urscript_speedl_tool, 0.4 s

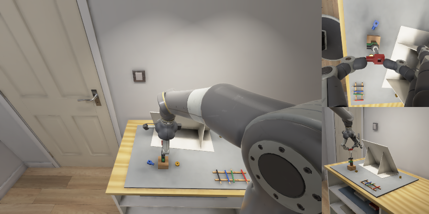R 16 558 445, -6 99 11, -3 -11 99, 33, tips 0 -30 158, 30 101 174, 0 27 160, -30 103 173. Base. Camera 1575, 0 59 81, 100 0 0

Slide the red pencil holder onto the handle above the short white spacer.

speedl(in_tool([-0.003, -0.003, 0.026, 0.00, 0.00, 0.00]), a=5)
rq_move(224)
set_thumb([0.000, 0.000, 0.000])
set_index([0.000, 0.000, 0.000])
set_middle([0.000, 0.000, 0.000])
set_ring([0.000, 0.000, 0.000])
set_base([0.000, 0.000, 0.000])
